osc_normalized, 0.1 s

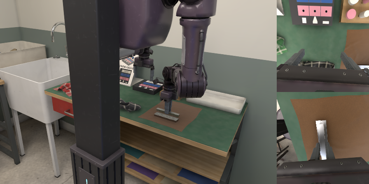R 389 -9 867, 0 0 -100, 100 3 0, 16. L 531 249 960, 0 0 -100, 0 -100 0, 110. Base. Camera -565 -488 1404, 76 53 -38, 58 -81 2

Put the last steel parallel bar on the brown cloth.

[-0.001, 0.015, -0.026, 0.000, -0.006, 0.005, 1.00, 0.000, 0.000, 0.000, 0.000, 0.000, 0.000, -1.00, 0.000, 0.000, 0.000]
